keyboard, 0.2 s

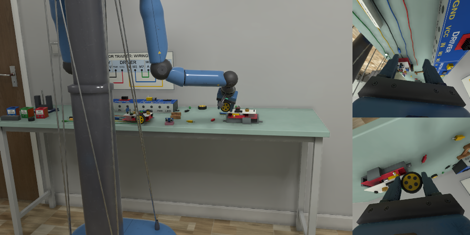R 241 378 1678, 1 74 67, -95 -21 24, 53. L -436 316 1960, 42 89 -18, 55 -9 83, 65. Base. Camera 1270, -1 24 97, 100 3 0

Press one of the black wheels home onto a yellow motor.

R> d3 f3 s3 l1 x10
